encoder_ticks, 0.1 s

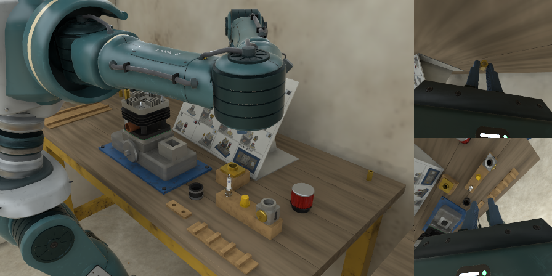R joints 93 84 -89 131 93 -93 84, 322 -331 263, 1 0 -100, -60 -80 0, 22. L joints 53 45 -70 39 -52 51 -84, 601 385 42, 45 -52 -72, 76 65 0, 15. Torso joints 436. Base. Camera -237 -821 619, 61 65 -46, 73 -69 0
3111,3006,1032,3539,3100,994,3000,22,2653,2559,1256,2491,1453,2628,1087,15,436,0,0,2048

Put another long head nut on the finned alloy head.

3111,3006,1032,3538,3100,994,2999,22,2725,2557,1183,2500,1367,2680,1149,0,436,0,0,2048
